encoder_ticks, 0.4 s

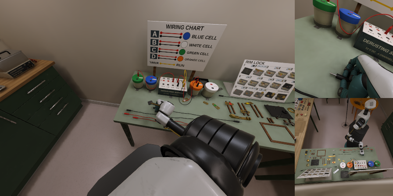R joints -23 28 117 -3 -62 73, 355 -375 -4, 21 18 -96, 66 -75 0, 0, tips 18 35 105, 20 56 107, 7 43 70, -10 40 63, -21 40 56. Torso joints 409. Base. Head -38 50. Camera 54 -52 657, 50 -39 -77, -61 -79 0
1788,2368,3381,2012,1345,2883,0,18,35,105,20,56,107,7,43,70,-10,40,63,-21,40,56,409,0,0,2048,1616,2616

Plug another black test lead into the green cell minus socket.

1782,2398,3421,2029,1310,2901,1,19,41,103,20,49,104,7,43,65,-10,40,58,-21,39,53,409,0,0,2048,1616,2616
